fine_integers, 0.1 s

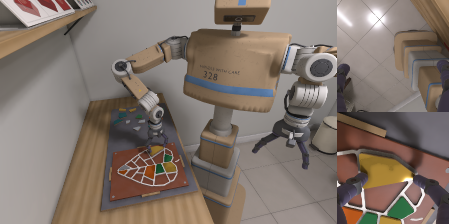R 277 -263 53, -1 0 -100, -84 54 1, 67, tips 0 -45 146, 0 38 147. L 324 261 284, 0 0 -100, 0 -100 0, 126, tips 0 75 146, 0 -74 147. Base. Camera 868 157 753, -72 -42 -55, -49 87 -3
27662,-26272,5250,15066,-27474,-88,6701,0,-4540,14573,0,3821,14665,32421,26142,28428,31405,31,-38,12610,0,7455,14602,0,-7402,14656,0,0,0

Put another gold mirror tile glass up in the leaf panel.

27674,-26286,4810,15065,-27476,-85,5203,0,-3657,14629,0,2418,14443,32408,26136,28430,31406,29,-23,12610,0,7455,14602,0,-7402,14656,-1,-2,-1
